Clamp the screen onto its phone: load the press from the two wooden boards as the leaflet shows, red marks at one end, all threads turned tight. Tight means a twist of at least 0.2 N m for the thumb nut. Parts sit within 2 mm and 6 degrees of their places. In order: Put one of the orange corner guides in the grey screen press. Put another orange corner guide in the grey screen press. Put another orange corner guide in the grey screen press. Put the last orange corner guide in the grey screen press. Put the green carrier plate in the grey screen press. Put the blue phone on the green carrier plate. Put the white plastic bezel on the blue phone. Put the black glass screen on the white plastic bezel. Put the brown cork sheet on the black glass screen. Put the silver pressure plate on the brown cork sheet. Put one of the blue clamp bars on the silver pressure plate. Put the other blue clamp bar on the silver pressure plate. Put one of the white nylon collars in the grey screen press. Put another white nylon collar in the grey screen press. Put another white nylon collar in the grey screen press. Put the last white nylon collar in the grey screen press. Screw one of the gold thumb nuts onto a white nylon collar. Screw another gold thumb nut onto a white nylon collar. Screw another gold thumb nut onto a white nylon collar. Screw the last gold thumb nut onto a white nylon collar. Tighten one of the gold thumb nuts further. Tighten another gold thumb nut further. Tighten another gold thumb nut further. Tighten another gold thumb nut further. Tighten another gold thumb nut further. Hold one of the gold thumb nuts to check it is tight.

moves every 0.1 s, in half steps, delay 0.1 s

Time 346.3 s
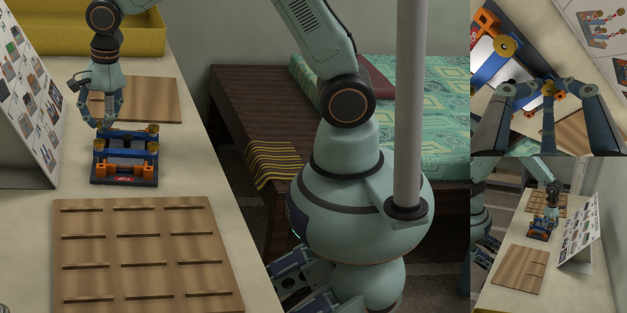C529 R449694628500600500459500591019t500483646i516509647m484509647e523585625

R500500500500530500500t500509496
R500500500500536500500
R498500501500536500500
R498500501500534500500t500511495i484494492m512489493
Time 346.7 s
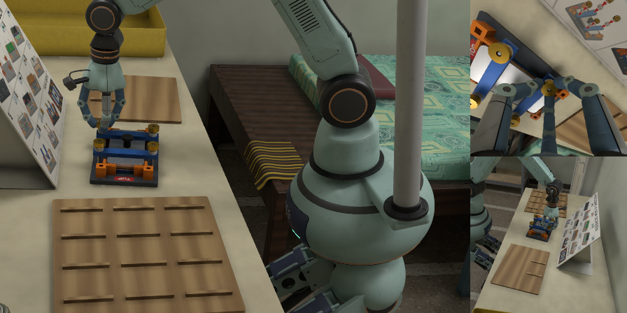C529 R450694628500600500476500597019t500482646i517507647m486510647e523585625

R498500501500532500500t500513494i482495491m513487491
R500500500500528500500t500511495i484497493m511487493
R500498500500524500500t500512494i482498492m513486491
R500498500500522500500t500514494i480498491m514484490
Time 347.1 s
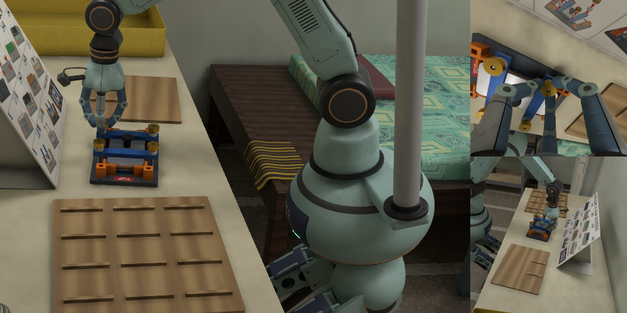C529 R449694629500600500500500600019t500483646i517505646m487511646e523585625

R500500500500520500500m513482490
R502500499500516500500i480500491
R501498502500512500500i479501491m512480490
R501498502500510500500
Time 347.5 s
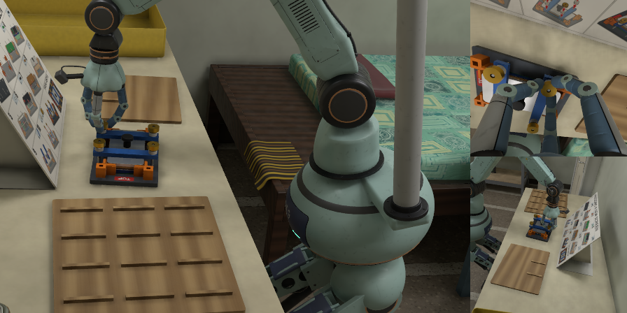C529 R449694628500600500514500599018t500484646i517504646m487513646e522585625

R503500501500510500500i478502490m511478489
hold
Ri478504490m510477489
hold
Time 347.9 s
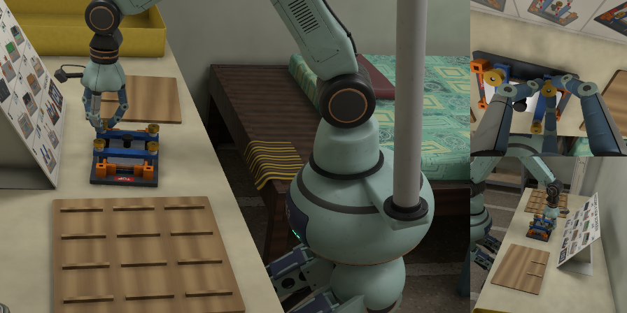C529 R449694628500600500519500598018t500483646i517503646m487513646e522585625

Rt501513493i477505491
R501498502500504500500
R501498502500512500500
R503500501500522500500
R503500501500524500500
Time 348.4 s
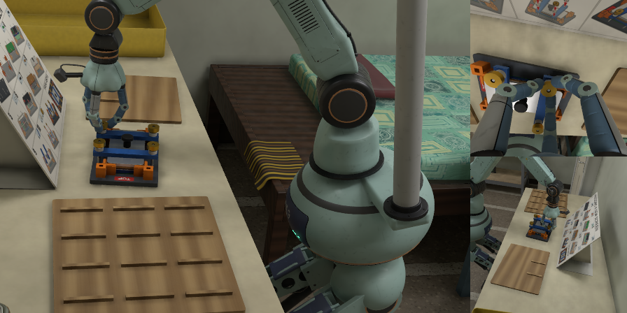C529 R449694628500600500525500597018t500483646i517503646m487512647e522585625

R503498501500522500500
R501498502500518500500
R501500502500516500500
R503500501500514500500
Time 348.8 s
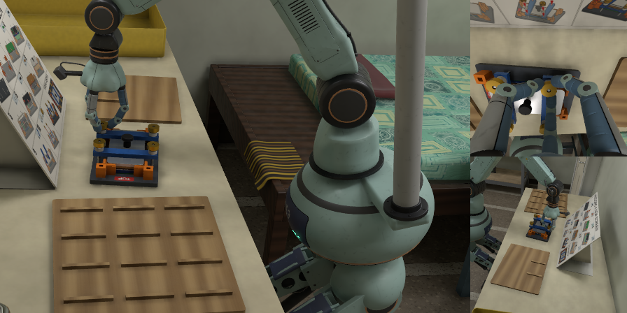C529 R449694628500600500537500593019t500483646i517503646m487513646e522585625

R503498501500510500500
R500498500500506500500
R499500498t501515493i481497490
hold
Rt501515493i482495490m509477490
